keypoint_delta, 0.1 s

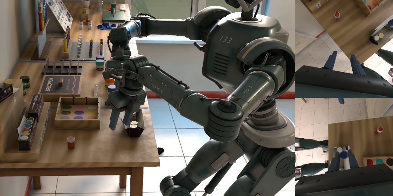R -55 639 1487, 11 86 -50, -98 0 -22, 25. L -60 641 1276, -22 95 22, 73 1 68, 43. Base. Camera 780, 2 40 92, 100 -4 0

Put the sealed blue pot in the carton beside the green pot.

R500500500496499499505499501 L501499501499501499499501499 B479506451
